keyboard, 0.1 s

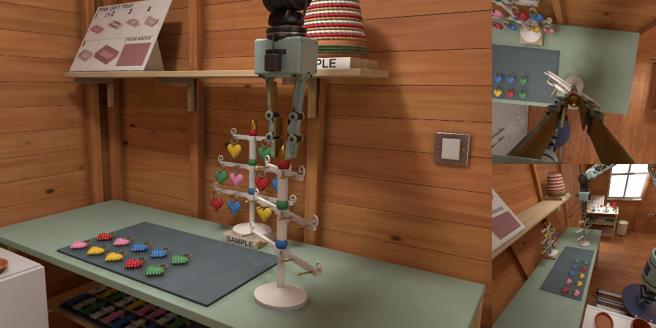R 88 139 1021, 0 100 0, 79 0 -61, 25. Base. Camera 510, 0 17 99, 100 -1 0

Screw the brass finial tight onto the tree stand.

> x8
